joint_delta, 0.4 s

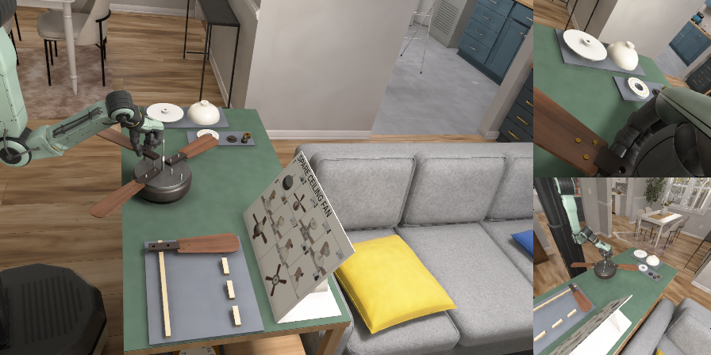R joints 20 -4 130 33 -102 -42, 455 -11 124, 0 4 -100, 81 58 2, 20, tips 20 36 149, 30 75 150, 8 74 150, -14 52 67. Torso joints 723. Base. Camera 172 -1248 1014, 43 68 -60, 89 -42 16

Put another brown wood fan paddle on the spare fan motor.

R499502496501500497485t503534487i498482493m499485494r500500500 B500500500
